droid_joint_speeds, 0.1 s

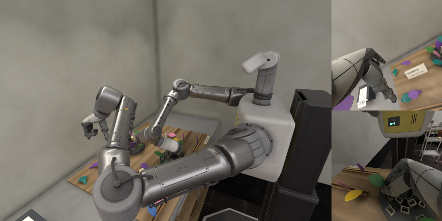R joints 100 14 -99 90 139 -99 -80, 430 -20 54, -2 -64 -77, -100 2 1, 3, tips 16 36 135, 17 63 136, 7 48 74, -11 45 65. L joints 63 70 -40 116 64 -91 61, 661 322 260, 0 0 -100, -99 -12 1, 73, tips 9 10 133, 17 -111 135, 7 -47 80, -11 -43 71. Torso joints 629. Base. Camera 100 726 641, 44 -81 -38, -88 -47 -3

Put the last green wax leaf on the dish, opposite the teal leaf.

[0.03, 0.02, 0.03, 0.01, 0.02, -0.03, 0.01, 0.91, 0.009, -0.013, -0.009, 0.001, 0.031, -0.009, 0.001, 0.003, 0.025, 0.000, 0.000, 0.021, 0.00, 0.00, 0.00, 0.01, 0.00, 0.00, 0.00, 0.30, 0.000, 0.000, 0.000, 0.000, 0.000, 0.000, 0.000, 0.000, 0.000, 0.000, 0.000, 0.000, 0.000, 0.000, 0.000, 0.00]
